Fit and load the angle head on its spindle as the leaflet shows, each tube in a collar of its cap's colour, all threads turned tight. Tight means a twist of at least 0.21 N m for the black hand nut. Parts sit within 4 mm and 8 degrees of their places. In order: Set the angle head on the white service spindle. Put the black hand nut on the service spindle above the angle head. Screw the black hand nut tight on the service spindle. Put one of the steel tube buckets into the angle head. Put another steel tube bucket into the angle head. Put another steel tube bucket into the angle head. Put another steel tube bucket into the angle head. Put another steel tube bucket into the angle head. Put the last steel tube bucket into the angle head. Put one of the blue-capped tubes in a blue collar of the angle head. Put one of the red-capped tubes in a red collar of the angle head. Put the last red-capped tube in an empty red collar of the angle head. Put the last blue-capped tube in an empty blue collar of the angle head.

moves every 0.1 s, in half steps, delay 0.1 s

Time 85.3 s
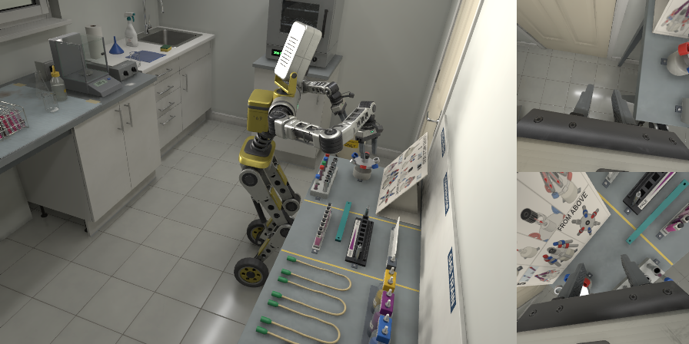C533 R638714636520596478418504443064e582675594 L639733758549586487459509409034e580710826

R469482397482490488500 L467498397506532512500e596536423
R469484395482490488500 L467500397506532512500e592508428
R469484395484490488500 L465502399506530512500e588484426
R469486395484490488500 L465502399506530512500e582476424
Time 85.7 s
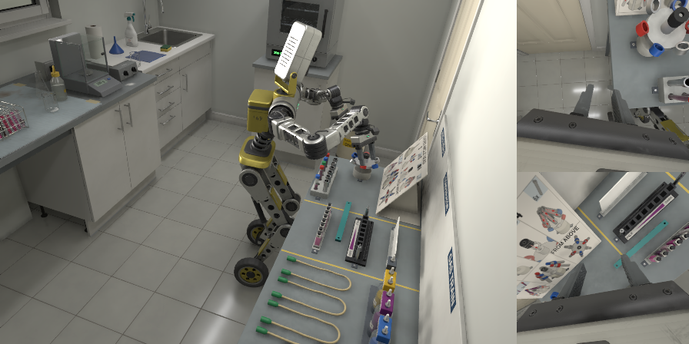C533 R631710614531590469423504436064e563676582 L632733736537591481439508422034e601718809

R469488397484490490500 L465500399506528512500e578464420
R469488397484490490500 L465500401504526512500e568458418
R469490395484492488500 L465500401504526512500e560450418
R467492397486492490500 L467502401504524510500e550458411
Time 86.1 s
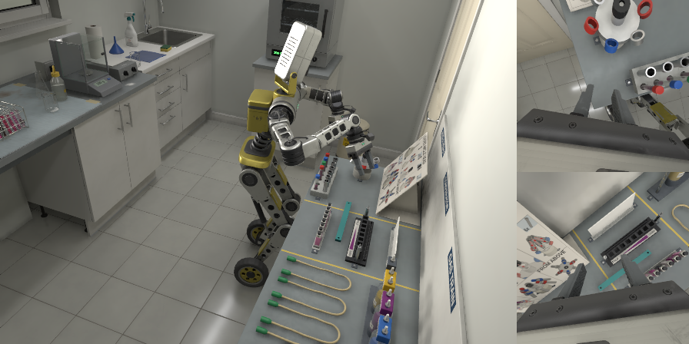C533 R624707591541582461429503430064e542680576 L624734714524595478423505437034e618711792

R467496397486492492500 L467504401504520508500
R469496397488494490500 L468512407502518508500e524486409
R469498401490494492500 L476534429502516506500e512492438
R470500411492496494500 L485550456500510504500e501512466
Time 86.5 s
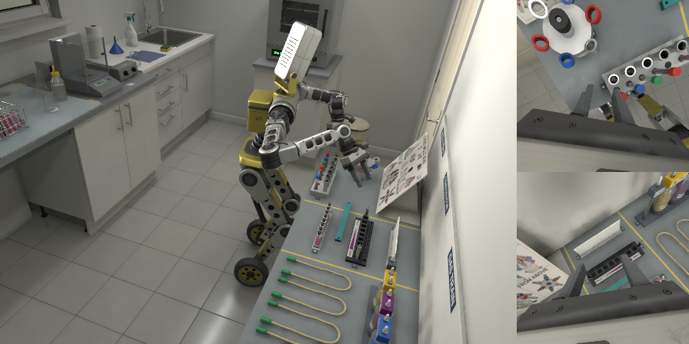C533 R617706568550575456433501426064e522685577 L617735692514597479413501450034e627704770

R480500437494498496500 L493546480
R487500462496498498500 L498532494
R494500484 L502516500500500500500
R498500496 L500506502
